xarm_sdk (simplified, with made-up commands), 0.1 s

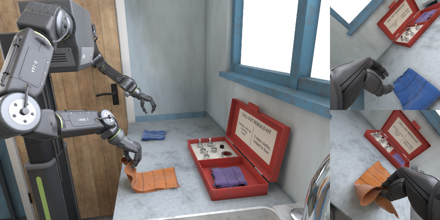R 278 -179 91, -3 -1 -100, 100 5 -3, 0, tips 13 31 105, 18 42 106, 3 40 106, -11 38 103, -23 39 92. L 353 288 151, 14 -3 -99, -98 17 -14, 23, tips 13 -22 104, 17 -57 105, 3 -57 105, -11 -57 102, -23 -58 92. Base. Camera 348 -926 514, 8 96 -28, 99 -9 -5
right.set_servo_cartesian([277.6, -178.8, 91.3, -178.2, 0.2, 93.1])
right.set_gripper_position(0)
right.move_thumb(12.9, 31.2, 105.1)
right.move_index(17.8, 42.3, 105.6)
right.move_middle(2.5, 39.7, 105.8)
right.move_ring(-10.7, 38.4, 102.6)
right.move_little(-22.7, 39.4, 92.1)
left.set_servo_cartesian([353.3, 287.9, 151.4, -172.0, -0.2, -99.8])
left.set_gripper_position(238)
left.move_thumb(12.8, -21.7, 104.2)
left.move_index(17.3, -56.6, 105.1)
left.move_middle(3.0, -57.2, 105.1)
left.move_ring(-10.8, -56.8, 102.3)
left.move_little(-23.0, -58.2, 92.1)
base.move(0.0, 0.0, 0.0)

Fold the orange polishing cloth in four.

right.set_servo_cartesian([297.3, -176.6, 95.1, -171.5, 0.4, 93.6])
right.move_thumb(13.8, 46.2, 99.4)
right.move_index(16.8, 34.1, 102.8)
right.move_middle(4.1, 35.6, 103.3)
right.move_ring(-10.7, 38.8, 102.6)
right.move_little(-22.6, 39.3, 92.1)
left.set_servo_cartesian([353.2, 287.9, 151.4, -172.0, -0.2, -99.8])
left.move_thumb(12.7, -21.2, 104.4)
left.move_index(17.5, -57.5, 104.9)
left.move_middle(3.1, -56.4, 105.2)
left.move_ring(-10.7, -56.6, 102.3)
left.move_little(-23.0, -58.4, 92.2)
base.move(0.1, -0.1, 0.0)
